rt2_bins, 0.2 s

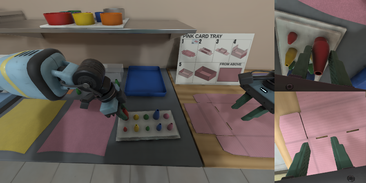R 412 -367 112, 1 1 -100, 100 1 1, 38. L 430 63 55, 4 -35 -94, 100 9 0, 31. Base. Head 2 44. Camera 216 2 393, 72 2 -70, 3 -100 0

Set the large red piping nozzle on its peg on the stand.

0 128 128 128 128 128 128 167 128 128 124 128 128 128 193 128 128 128 128 128
